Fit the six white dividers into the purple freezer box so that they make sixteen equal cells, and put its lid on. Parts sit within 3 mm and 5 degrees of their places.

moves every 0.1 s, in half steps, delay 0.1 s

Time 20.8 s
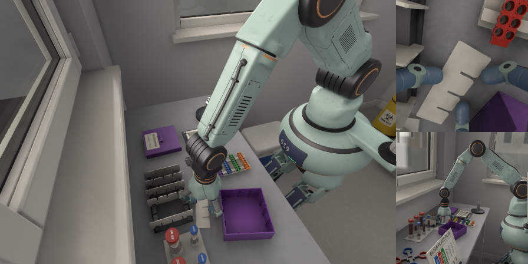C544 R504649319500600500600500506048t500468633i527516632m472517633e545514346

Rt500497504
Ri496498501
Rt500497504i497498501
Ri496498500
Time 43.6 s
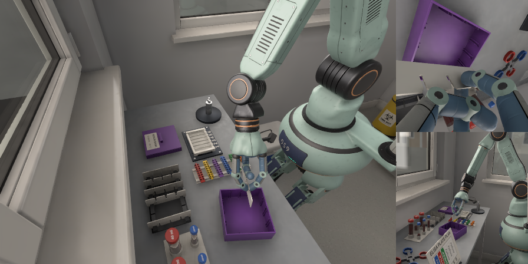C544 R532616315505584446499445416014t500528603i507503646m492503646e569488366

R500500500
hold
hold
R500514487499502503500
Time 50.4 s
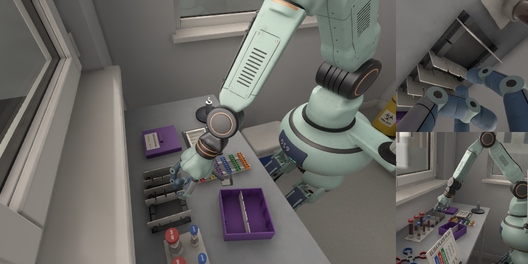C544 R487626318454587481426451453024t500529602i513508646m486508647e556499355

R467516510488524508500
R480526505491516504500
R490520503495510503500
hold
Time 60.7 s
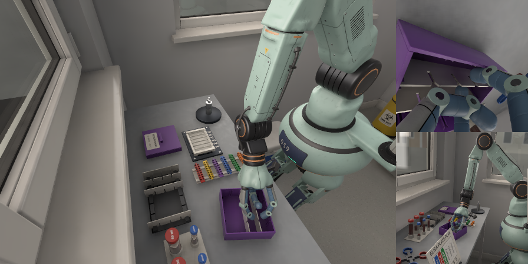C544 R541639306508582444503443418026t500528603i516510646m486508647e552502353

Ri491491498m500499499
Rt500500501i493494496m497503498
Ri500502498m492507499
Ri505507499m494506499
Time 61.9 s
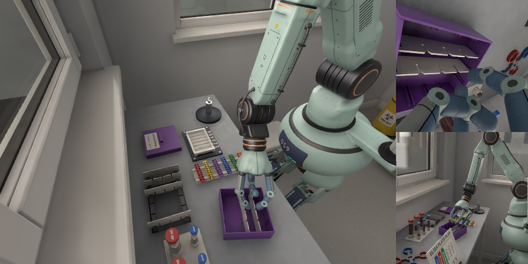C544 R535627309498578437491438422024t500528601i514508646m486507647e559495360

R442498526488534503500m500501500
R438500528491534504500t500500502
R438500528494534505500
R438502528495534504500
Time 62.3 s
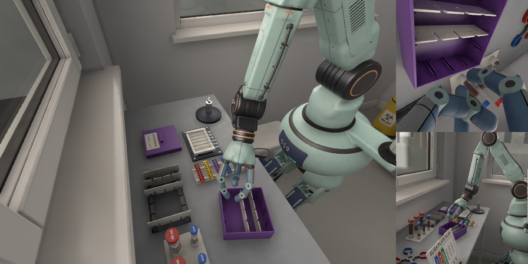C544 R522626315481572434474431432024t500528602i513508647m486508647e556496364

R440502527497534504500
R438500528499536503500
R438498528501534502500
R437498526503534501500
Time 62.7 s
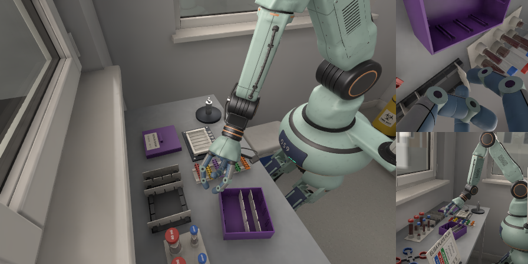C544 R509626320464570438461429442024t500528603i513508647m486508647e553498365

R439500525504534500500
R437500526506536499500
R437500526507534496500
R439498525508534494500
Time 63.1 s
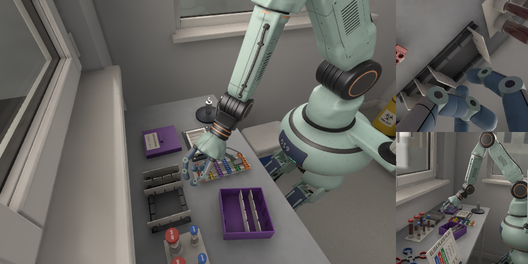C544 R495626327450571451447430452024t500528603i513508647m486508647e552498365

R437498526507534492500
R439500525507532492500
R441504524509532491500
R457514517506528490500
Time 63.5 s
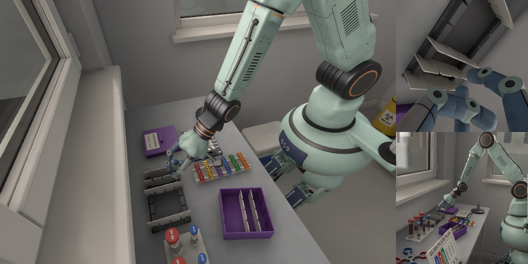C544 R479626334443577471431436466024t500528603i513508647m486508647e551500364

R476524510504520494500
R489520505501512497500
hold
hold
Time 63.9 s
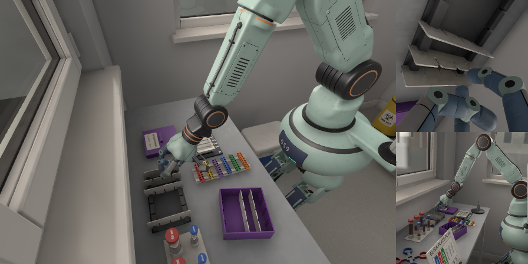C544 R473630336444581482423441475024t500528603i513508647m486508647e548503362

hold
R482516495
R466530490503498501500
R471536490
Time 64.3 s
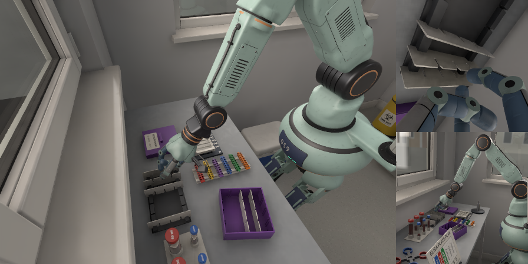C544 R471631336444581482423441476023t500528603i513508647m486508647e546505361

R487532495500500500500
R496518500
R500506500
hold
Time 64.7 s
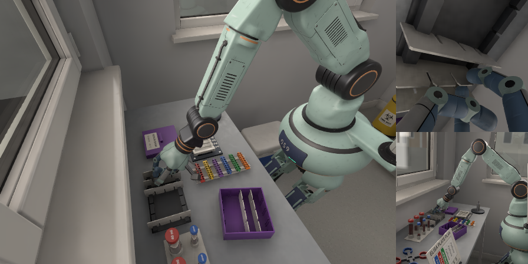C544 R467638335444581483423441475024t500528603i513508647m486508647e542511360

hold
Ri494496500m507496500
hold
hold
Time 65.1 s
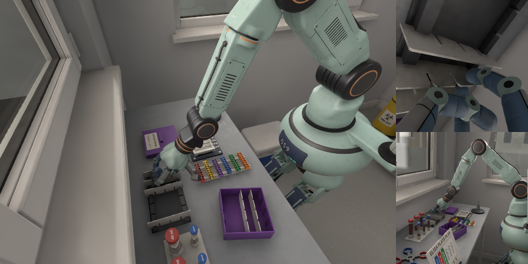C544 R467638335444581483423441475020t500528603i511506647m489506647e541511360

hold
Ri498499499m502499499
Ri497499498m503499499
Rt500500499i496499497m503499498
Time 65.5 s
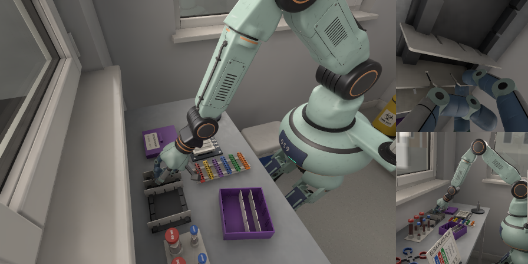C544 R467638335444581482423441475015t500528603i508504647m492504647e541511360

Rt500500498i495499497m504499498
Ri495499497m504499497
Ri494499498m505499498
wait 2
R500476500
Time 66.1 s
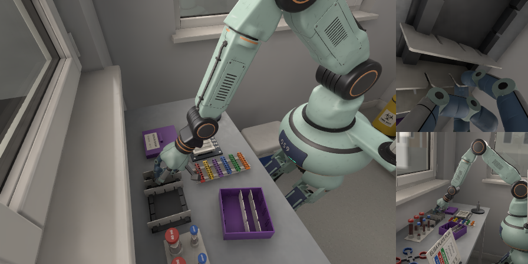C544 R467638335444581482423441475014t500528601i507504646m493504647e541511360

R500450500
R501434502499494503500
R503430501500486504500
R509436500499480507500
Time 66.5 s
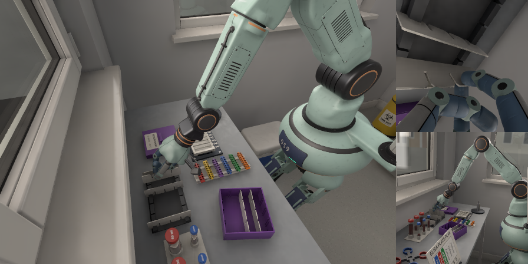C544 R467631335444581482423441475014t500528601i507503647m493504647e547505362

R519444497497474508500
R533454490495468509500
R548468488495464509500
R558482483496464506500
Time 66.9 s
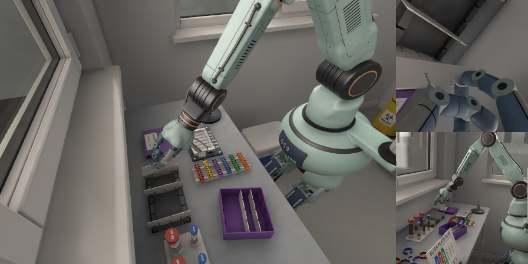C544 R471616333443576469434435461014t500528601i507503647m493504647e555496366

R562494481495466504500
R562500481495464504500
R563502483496464502500
R563500483500464500500
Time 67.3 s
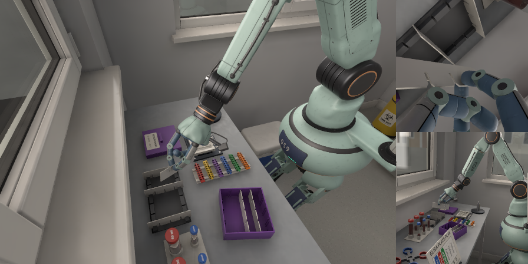C544 R485613329450573452450431448014t500528601i507503647m493504647e559493369

R562500481502464499500
R560502482501466497500
R560502482503466496500
R560500482506464495500
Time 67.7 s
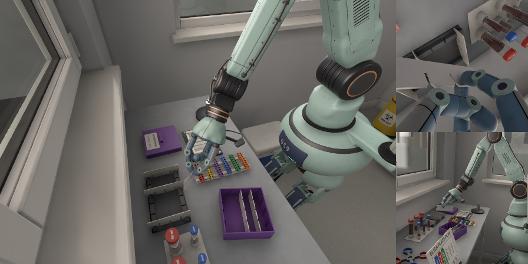C544 R499613325464573442465432436014t500528601i507503647m493504647e562491370

R559498480506464495500
R559500480509466496500
R559500480512466497500
R559498480513466496500
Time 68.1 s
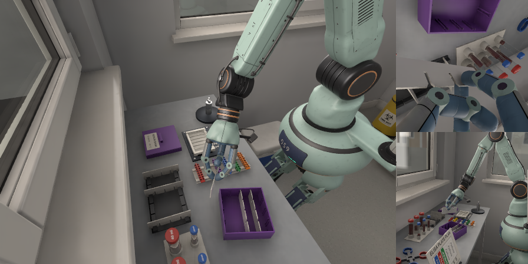C544 R513613321483577439482436425014t500528601i507503647m493504647e565489370

R559500480513466496500
R546508484512470497500
R531516490510476497500
R517514494506484499500
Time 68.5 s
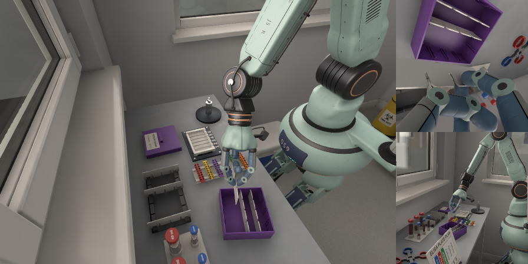C544 R526614317499583445500445417014t500528601i507503647m493504647e569487368

hold
hold
R497512486
R492526470502502499500
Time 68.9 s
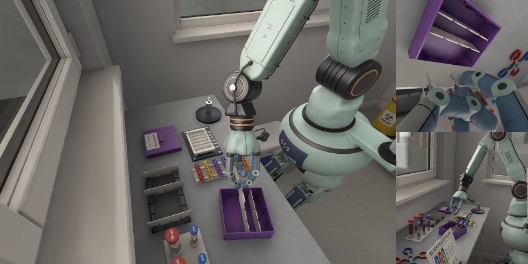C544 R528616316503585447506447415014t500528601i507503647m493504647e568488366

R490532461503502501500
R491532460501502502500
R492526466499502503500
R492520475501502502500
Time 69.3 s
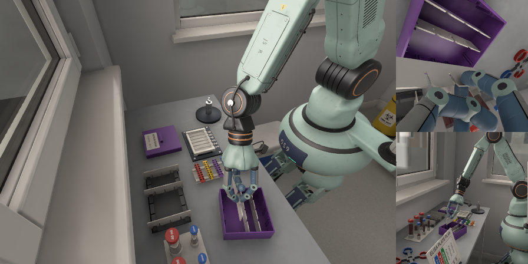C544 R527622308502585448505448415014t500528601i507503647m493504647e563492361

R496512487
hold
R500500500
hold
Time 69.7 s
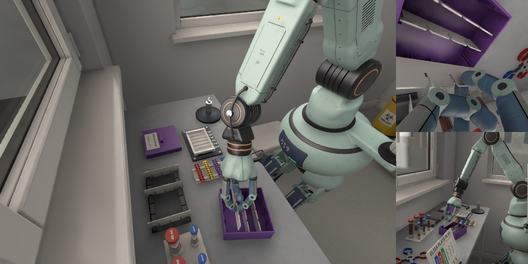C544 R526625305501586448504448414014t500528601i507503647m493504647e560495358

hold
R502506499498502501500
R501512497
R499510498496500502500
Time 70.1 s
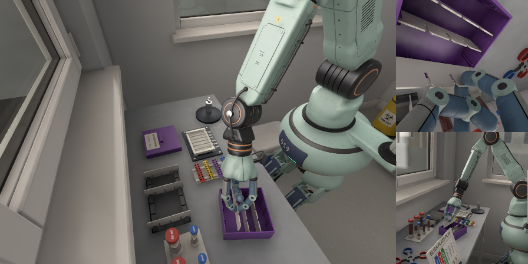C544 R526626305500585448504448415014t500528601i507503647m493504647e560495358

R499506498494500501500
R501506502491500500500
R500508504491500500500
R502514504493500499500
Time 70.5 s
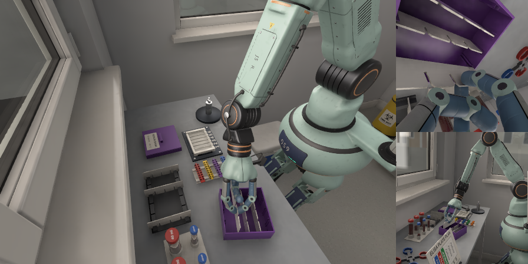C544 R526628305500582443504443418014t500528601i507503647m493504647e558496358

R501518502
R500522500
R500526500
R501528502
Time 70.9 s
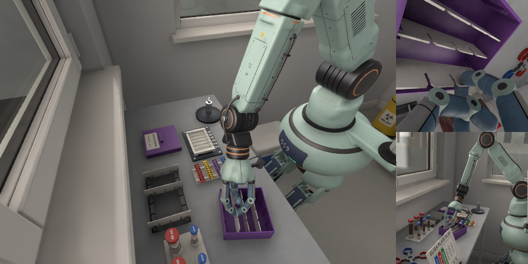C544 R526632305500581442504442419014t500528601i507503647m492504647e554499357

R501526502
R500522500
R500516500
hold
